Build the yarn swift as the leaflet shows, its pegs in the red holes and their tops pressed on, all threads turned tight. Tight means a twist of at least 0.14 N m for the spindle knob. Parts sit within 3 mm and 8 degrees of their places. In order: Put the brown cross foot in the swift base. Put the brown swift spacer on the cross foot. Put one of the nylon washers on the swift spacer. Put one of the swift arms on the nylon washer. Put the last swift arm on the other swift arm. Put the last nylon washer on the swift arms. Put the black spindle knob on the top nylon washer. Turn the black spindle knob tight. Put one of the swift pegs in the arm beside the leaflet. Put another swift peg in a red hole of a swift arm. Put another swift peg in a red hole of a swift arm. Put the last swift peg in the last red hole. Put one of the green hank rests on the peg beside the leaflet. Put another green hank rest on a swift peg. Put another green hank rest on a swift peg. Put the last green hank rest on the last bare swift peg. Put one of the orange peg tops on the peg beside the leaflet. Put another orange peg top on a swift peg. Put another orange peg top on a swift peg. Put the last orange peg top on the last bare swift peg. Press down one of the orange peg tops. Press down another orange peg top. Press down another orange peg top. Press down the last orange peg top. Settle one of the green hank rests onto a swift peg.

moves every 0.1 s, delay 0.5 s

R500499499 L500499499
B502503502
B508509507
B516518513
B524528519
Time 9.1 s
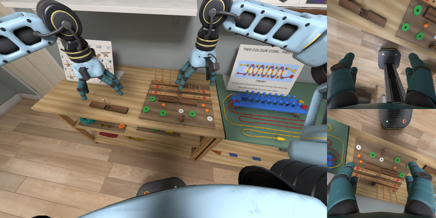C553 R531570338500600500402500481112t519434631i519566631m481566631r481434631e596528299 L441574328500600500598500519112t519566631i519434631m481434631r481566631e393529270 E489553

B531536524
B536542529
B540547532
R501499497 L501499497 B541549533
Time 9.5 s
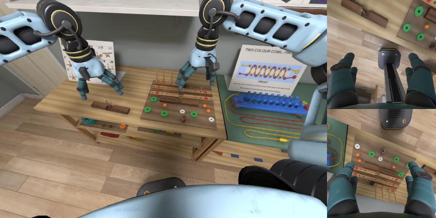C553 R530570338499600500402499481112t519434631i519566631m481566631r481434631e595528298 L440573329499600500598501519112t519566631i519434631m481434631r481566631e393529271 E489553

B541549534
B540548533
B538545531
B533540527
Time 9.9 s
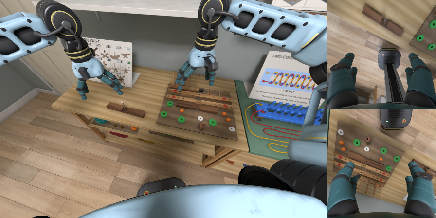C553 R530570338500600500402500481112t519434631i519566631m481566631r481434631e595528299 L440574329500600500598500519112t519566631i519434631m481434631r481566631e392529270 E489553

B528532522
B521524516
B513515510
hold
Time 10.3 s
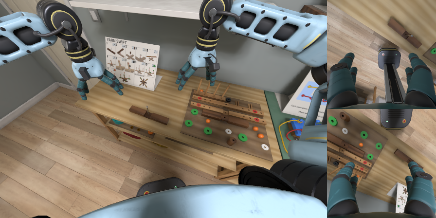C553 R531570338500600500402500481112t519434631i519566631m481566631r481434631e596528298 L441574328500600500598500519112t519566631i519434631m481434631r481566631e393529269 E489553

hold
hold
hold
hold
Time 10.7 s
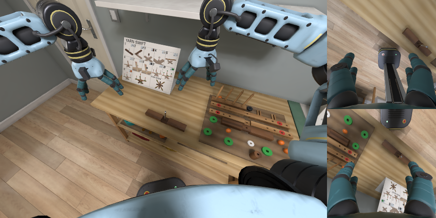C553 R531570337500600500402500481112t519434631i519566631m481566631r481434631e597528297 L441574328501600500598500519112t519566631i519434631m481434631r481566631e394529269 E489553

hold
hold
hold
hold
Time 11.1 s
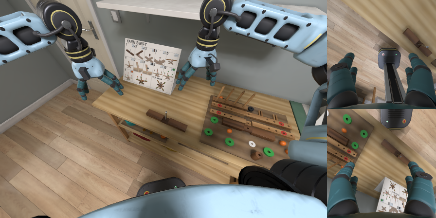C553 R531570338500600500402500481112t519434631i519566631m481566631r481434631e595528299 L441573328500600500598500519112t519566631i519434631m481434631r481566631e392529270 E489553

E490499
E465497
E435495
E414493
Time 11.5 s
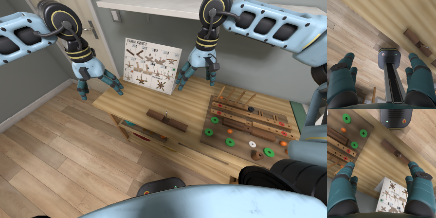C553 R531570338500600500402500481112t519434631i519566631m481566631r481434631e596528299 L441574328500600500598500519112t519566631i519434631m481434631r481566631e393529270 E489553

E413493
E434495
hold
hold
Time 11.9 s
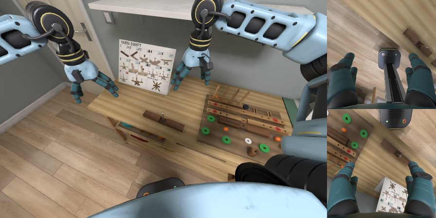C552 R518570341500600500405500470112t519434631i519566631m481566631r481434631e587528309 L430574321500600500595500530112t519566631i519434631m481434631r481566631e389529257 E482552

hold
hold
hold
hold
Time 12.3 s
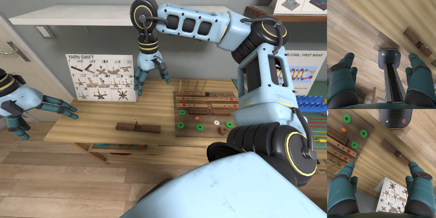C551 R484571341500600500419500442112t519434631i519566631m481566631r481434631e559528332 L406574295500600500582500558112t519566631i519434631m481434631r481566631e386530221 E464551

R502500499t500501500i500499500m500499500r500501500 L499500498
R510500501500499500500t500512500i500488500m500488500r500512500 L494500493
R522501504500498500500 L487500487
R538503507500494500500t500511500i500489500m500489500r500511500 L478499480
R552505510500490500500t500511499i500490499m500490499r500510499 L472499474
R562508512500487500500t500511500i500489500m500489500r500511500 L468499471
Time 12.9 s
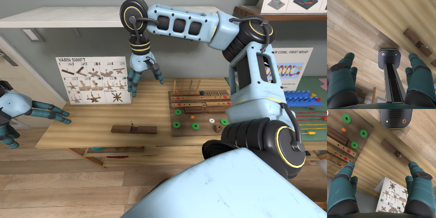C551 R482571341500600500420500441112t519434631i519566631m481566631r481434631e557529333 L405574293500600500580500559112t519566631i519434631m481434631r481566631e387530219 E463551

R566510514500485500500t500511500i500489500m500489500r500511500 L466499470
R568512514500484499500t500512500i500489500m500489500r500511500 L465500470
R568513515500484499500t500512500i500489500m500489500r500511500 L464500469
R568514514500484498500t500505500i500489500m500489500r500511500 L465500469
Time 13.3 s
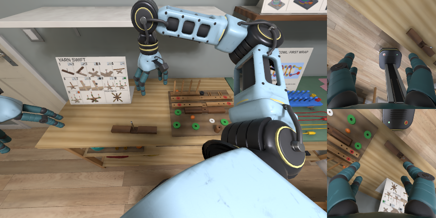C551 R492572343500600500423500436087t519449631i519552631m481552631r481448631e567532331 L398574288500600500580500559112t519566631i519434631m481434631r481566631e385531213 E463551

R569514514500484498500t500504500i500495500m500495500r500505500 L467499471
R569515514500483499500i500496500m500496500r500504500 L472499475
R569515514500484499500t500507499i500493499m500493499r500507499 L479500481
R569514514501484499500t500501500i500499500m500499500r500501500e526523465 L487500488
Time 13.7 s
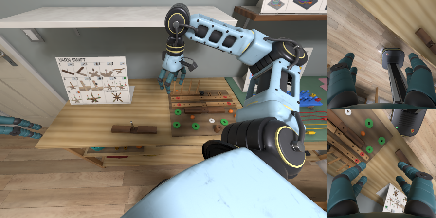C551 R514576348499600500436499423059t519464631i519539631m481539631r481461631e585541324 L386574278500600500580499559112t519566631i519434631m481434631r481566631e382534203 E463551

R569515514501484498500i500499500m500499500r500501500e521523468
R568517514501483499500i500501500m500501500r500499500e518519469
R566522514500483499500e516510470 Le501496500
R561531512500484499500e515503470
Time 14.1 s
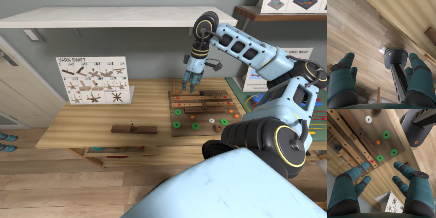C551 R537580353499600500451499413047t519469631i519532631m481532631r481468631e598550312 L376574270501600500580499559112t519566631i519434631m481434631r481566631e382537195 E463551

R554540510501484498500e512503473
R544551508501484498500
R534558506501484499500
R524564504501484499500
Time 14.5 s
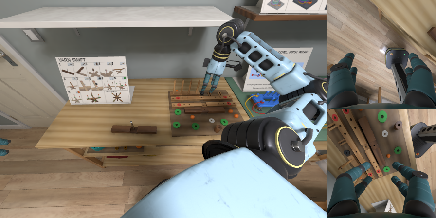C551 R559586358498600500469499405046t519469631i519531631m481531631r481469631e605557301 L374574269500600500580500559112t519566631i519434631m481434631r481566631e382537194 E463551

R516564502501485499500e502502494
R510557501501489499500e500503499
R505547500501493500500
R502533499
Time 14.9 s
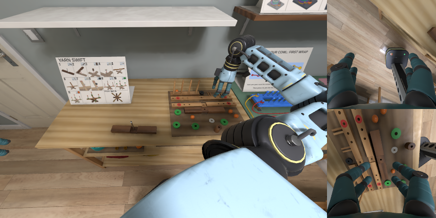C551 R575602362499600499487499401047t519468631i519531631m481531631r481469631e608557294 L374574269500600500580500559112t519566631i519434631m481434631r481566631e382536194 E463551

R501522499
R500512499
hold
hold
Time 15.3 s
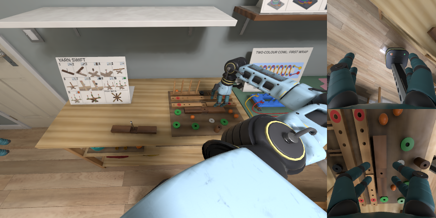C551 R579624363500600499502499400047t519468631i519531631m481531631r481469631e608558292 L374574269500600500580500559112t519566631i519434631m481434631r481566631e382536194 E463551

hold
hold
hold
hold
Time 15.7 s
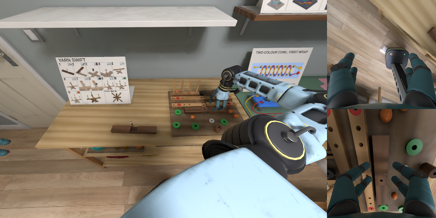C551 R579628363500600500502500400047t519468631i519531631m481531631r481469631e608558293 L374574269500600500580500559112t519566631i519434631m481434631r481566631e382536194 E463551

R500499498 L500499498
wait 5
L501500498
hold
hold
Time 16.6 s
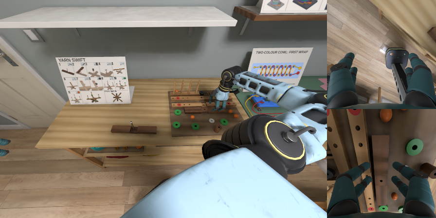C551 R579628363500600500502500400047t519468631i519531631m481531631r481469631e608558293 L374574268500600500580500559112t519566631i519434631m481434631r481566631e382536194 E463551

hold
R500507498
R500515497
R500518497
R500516497501500499500
R500510496
R500505494
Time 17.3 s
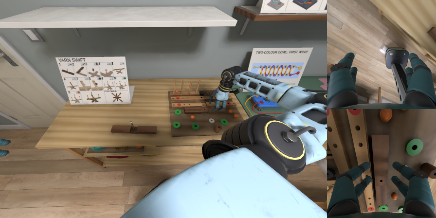C551 R579628363500600500502500400047t519468631i519531631m481531631r481469631e608558293 L375574268500600500580500559112t519566631i519434631m481434631r481566631e382536194 E463551

R500502492
R500500492
R500500493
hold
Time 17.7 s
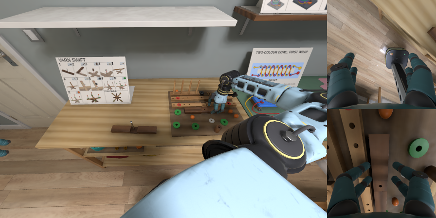C551 R579634362500600500502500400047t519468631i519531631m481531631r481469631e608557294 L375574268500600500580500559112t519566631i519434631m481434631r481566631e382536194 E463551

hold
hold
hold
hold
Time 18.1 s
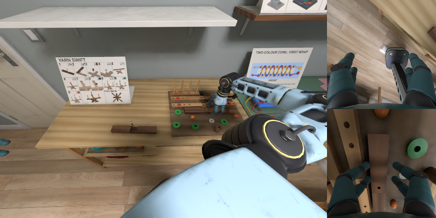C551 R579635360501600501502501400047t519468631i519531631m481531631r481468631e608558292 L375574268500600500580500559112t519566631i519434631m481434631r481566631e382536194 E463551

hold
R500500501499501501500
R500501503499502501500r500502500
R500504503
R500506502500502500500
R500507500r500501500
R500507499r500499500e499503502
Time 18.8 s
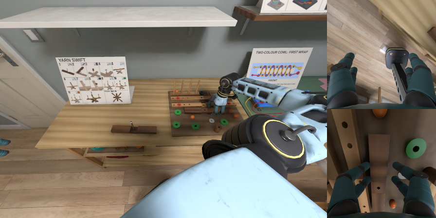C551 R579635360500600500502500400047t519468631i519531631m481531631r481468631e608558292 L375574268500600500580500559112t519566631i519434631m481434631r481566631e382536194 E463551

R500505499r500499500
hold
hold
hold
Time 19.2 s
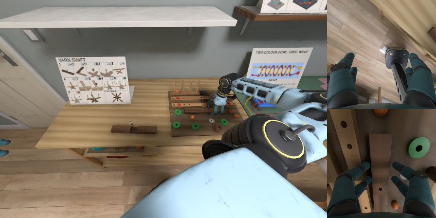C551 R579637360500600499500499400047t519468631i519531631m481531631r481469631e608557294 L375574268500600500580500559112t519566631i519434631m481434631r481566631e382536194 E463551

Rt500505500i500495500m500495500r500505500
hold
Rt500505500i500495500m500495500r500505500
Rt500505500i500495500m500495500r500499500
Rt500510497i500485496m500485496r500515496
Rt500520493i500469488m500470488r500531488
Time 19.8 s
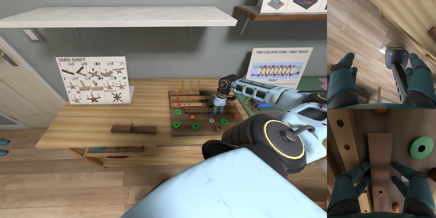C551 R579638361500600500500500400047t519468631i519531631m481531631r481469631e608558294 L375574268500600500580500559112t519566631i519434631m481434631r481566631e382536194 E463551

Rt500526489i500462481m500463481r500540481
Rt500523491i500464483m500466484r500536484
Rt500521492i500466485m500467485r500533485
Rt500520493i500468486m500469486r500532486
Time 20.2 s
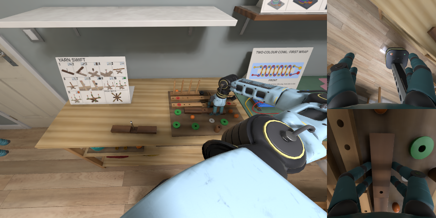C551 R579638361500600500500500400036t519474631i519526631m481525631r481473631e608558294 L375574268500600500580500559112t519566631i519434631m481434631r481566631e382536194 E463551

Rt500519493r500531487
Ri500469487m500470487r500530487
Rt500518493
Rr500530488
R500498499
R500492499
R500483499t500519494i500468486r500531487
R499472499500498500500
R495463498500494500500t500520493m500469486r500532486
R486454498500488500500e501500497
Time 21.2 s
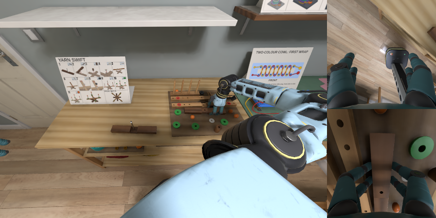C551 R579638361500600500499500400034t519476630i519525631m481525631r481475631e608558294 L375574268500600500580500559112t519566631i519434631m481434631r481566631e382536194 E463551

R476450499500482500500e498500505
R464453499500478500500
R453460499500476500500 L499500499
R444469499499475501500
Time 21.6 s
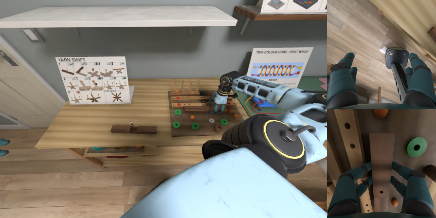C551 R579630360500600500502500400033t519476630i519525631m481525631r481475631e608557292 L375574268500600500580500559112t519566631i519434631m481434631r481566631e382536194 E463551

R440478499499475501500
R437485498499475501500
R436489498500475500500
R434491498500475501500
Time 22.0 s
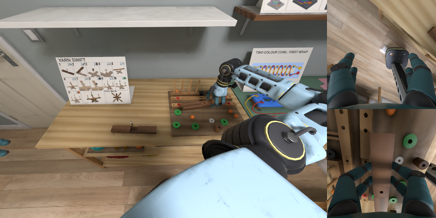C551 R568615361500600500524500403033t519476630i519525631m481525631r481475631e607557295 L375574268500600500580500559112t519566631i519434631m481434631r481566631e382536194 E463551

R434492498500475501500
R434493498500475501500
R435493498500475501500
R435493498500475501500e456485536
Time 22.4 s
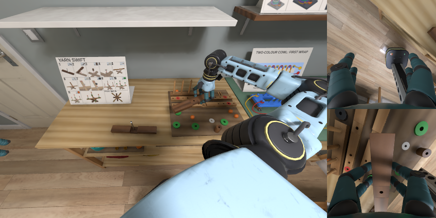C551 R548609361501600500551499414033t519476630i519525631m481525631r481475631e602553306 L374574268500600500580500559112t519566631i519434631m481434631r481566631e382536194 E463551

R435493499500475501500e452483534
R434492499500475501500e449484531
R434492499500475501500
R434493498500475501500
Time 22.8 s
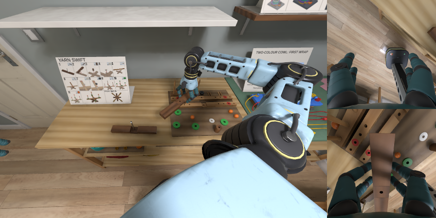C551 R526607360501600500574499433033t519476630i519525631m481525631r481475631e590549320 L375574268500600500580500559112t519566631i519434631m481434631r481566631e382536194 E463551

R434495499500475501500
R434498499500475502500
R436502499500477502500t500519494r500531487
R445509499501481502500
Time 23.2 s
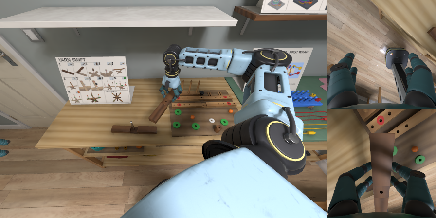C551 R504605360501600499590499457033t519476630i519525631m481525631r481475631e574544331 L375574268500600500580500559112t519566631i519434631m481434631r481566631e382536194 E463551

R456516498501487501500
R473520499501492501500
R487520499
R496513500 L502499499
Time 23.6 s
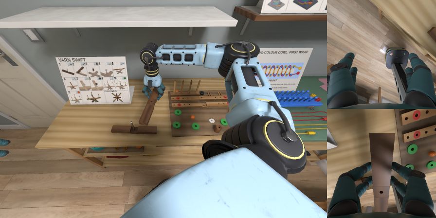C551 R482604360501600499599499485033t519476630i519525631m481525631r481475631e554543337 L375574268500600500580500559112t519566631i519434631m481434631r481566631e382536193 E463551

hold
hold
R501500500
hold
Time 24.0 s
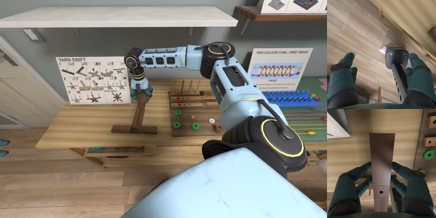C551 R470610360501600500600499497033t519476630i519525631m481525631r481475631e543545338 L375574268500600500580500559112t519566631i519434631m481434631r481566631e383536193 E463551

hold
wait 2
R502499499
hold
hold
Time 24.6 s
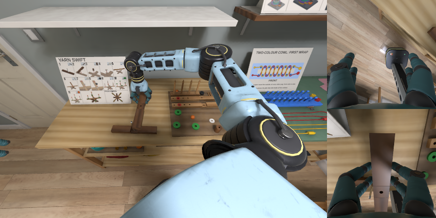C551 R470612360500600500600500497033t519476630i519525631m481525631r481475631e542546338 L375574268500600500580500559112t519566631i519434631m481434631r481566631e382536193 E463551

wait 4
R496499491
R490499482e492495499
R484499472
R480498466499499500500
R479499463
R479499464
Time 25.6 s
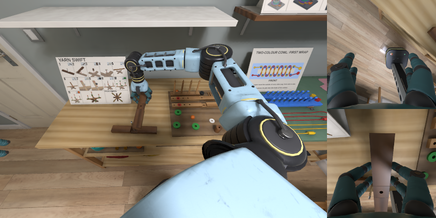C551 R470612360500600500600500497033t519476630i519525631m481525631r481475631e542546338 L375574268500600500580500559112t519566631i519434631m481434631r481566631e382536193 E463551

R483502470500499500500
R488506478
R494511487
R498514494
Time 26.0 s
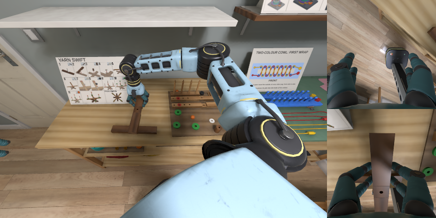C551 R464612351500600500600500498033t519476630i519525631m481525631r481475631e538544338 L375574268500600500580500559112t519566631i519434631m481434631r481566631e382536193 E463551

R501511498
hold
hold
hold
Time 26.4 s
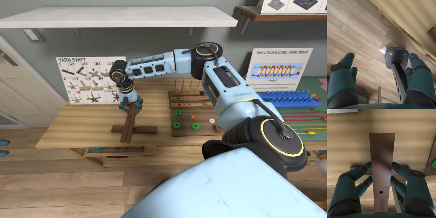C551 R458613342501600500600499499033t519476630i519525631m481525631r481475631e533545337 L375574268500600500580500559112t519566631i519434631m481434631r481566631e383536194 E463551

hold
R501500499
R500502499500500501500
R500503499
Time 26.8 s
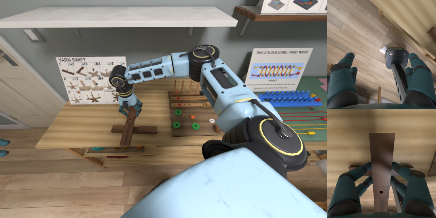C551 R458617341501600500600499499033t519476630i519525631m481525631r481475631e533546337 L375574268500600500580500559112t519566631i519434631m481434631r481566631e382536193 E463551

R501504499
R501505500
R501505500
R501504500
hold
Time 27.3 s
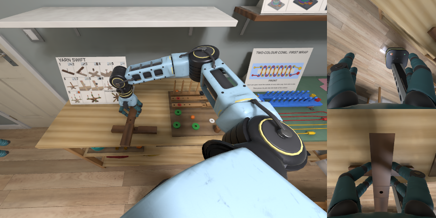C551 R458618341500600500600500499033t519476630i519525631m481525631r481475631e533547337 L375574268500600500580500559112t519566631i519434631m481434631r481566631e382536193 E463551

R501500499
hold
hold
R501506499
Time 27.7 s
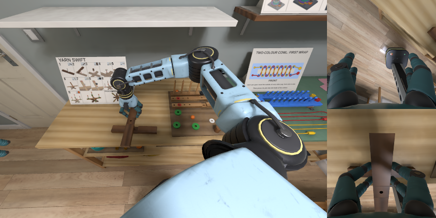C551 R458620341500600500600500499033t519476630i519525631m481525631r481475631e533548337 L375574268500600500580500559112t519566631i519434631m481434631r481566631e382536193 E463551

R501515499
R501526499t500518495i500468485
R501532500
R501530500500499500500
R502524499
